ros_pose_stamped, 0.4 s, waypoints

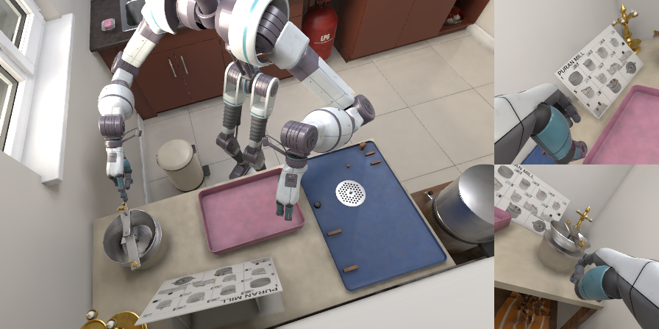R 656 -118 102, 22 14 -97, 83 50 26, 0, tips 45 96 117, 40 136 150, 8 50 80. L 432 514 239, 1 -2 -100, -91 -42 0, 40, tips 21 -28 153, 30 -88 154, 6 -88 155. Base. Camera 752 675 1113, -37 -35 -86, -56 83 -9
right_pose: {position: {x: 0.6557, y: -0.1182, z: 0.1021}, orientation: {x: 0.486, y: 0.864, z: 0.115, w: 0.061}}
right_gripper: {position: 0.0000}
right_thumb: {thumb_x: 0.0448, thumb_y: 0.0961, thumb_z: 0.1174}
right_index: {index_x: 0.0402, index_y: 0.1364, index_z: 0.1495}
right_middle: {middle_x: 0.0078, middle_y: 0.0501, middle_z: 0.0804}
left_pose: {position: {x: 0.4320, y: 0.5136, z: 0.2394}, orientation: {x: 0.843, y: -0.538, z: 0.009, w: 0.003}}
left_gripper: {position: 0.0398}
left_thumb: {thumb_x: 0.0213, thumb_y: -0.0281, thumb_z: 0.1531}
left_index: {index_x: 0.0297, index_y: -0.0882, index_z: 0.1544}
left_middle: {middle_x: 0.0057, middle_y: -0.0884, middle_z: 0.1547}
base: {forward: 0.0000, left: 0.0000, turn_left: 0.000}

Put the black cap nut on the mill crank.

right_pose: {position: {x: 0.6557, y: -0.1182, z: 0.1019}, orientation: {x: 0.486, y: 0.864, z: 0.114, w: 0.062}}
right_thumb: {thumb_x: 0.0448, thumb_y: 0.0959, thumb_z: 0.1175}
right_index: {index_x: 0.0403, index_y: 0.1357, index_z: 0.1491}
right_middle: {middle_x: 0.0078, middle_y: 0.0501, middle_z: 0.0803}
left_pose: {position: {x: 0.3266, y: 0.5735, z: 0.1943}, orientation: {x: 0.906, y: -0.423, z: 0.002, w: 0.002}}
left_thumb: {thumb_x: 0.0214, thumb_y: -0.0280, thumb_z: 0.1531}
left_index: {index_x: 0.0297, index_y: -0.0884, index_z: 0.1544}
left_middle: {middle_x: 0.0058, middle_y: -0.0880, middle_z: 0.1545}
